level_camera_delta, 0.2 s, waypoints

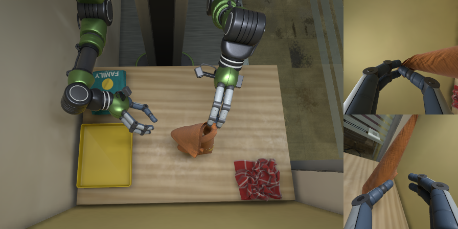R -62 700 129, 85 23 -48, -26 -61 -75, 32, tips 0 -25 145, 12 24 147, -12 24 147. L 117 548 106, -26 17 -95, 5 99 16, 0, tips 0 4 141, 12 -7 145, -12 -5 144. Base. Camera 1093, 1 97 22, 100 -1 0

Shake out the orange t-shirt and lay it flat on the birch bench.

R515570519535512478498t500501500i500499500m500499500 L500500500t500488494i500514493m500510495 B500500500
